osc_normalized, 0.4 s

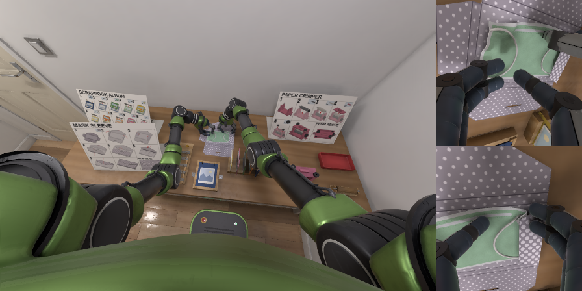R 678 4 23, 0 -14 -99, 2 -99 14, 46, tips 0 -32 146, 12 31 147, -12 31 147. L 628 115 58, 6 -41 -91, 12 -90 41, 10, tips 0 14 145, 12 -14 146, -12 -13 146. Base. Head 6 60. Camera 101 8 826, 49 5 -87, 10 -99 0

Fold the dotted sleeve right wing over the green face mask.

[0.000, 0.000, 0.000, 0.000, 0.000, 0.000, 0.27, 0.000, 0.000, 0.000, 0.000, 0.000, 0.000, 0.000, 0.000, 0.000, 0.075, 0.319, -0.020, 0.091, -0.017, 0.299, 0.84, 0.000, 0.000, 0.000, 0.000, 0.000, 0.000, 0.000, 0.000, 0.000, 0.000, 0.000, 0.000, 0.000, 0.000]
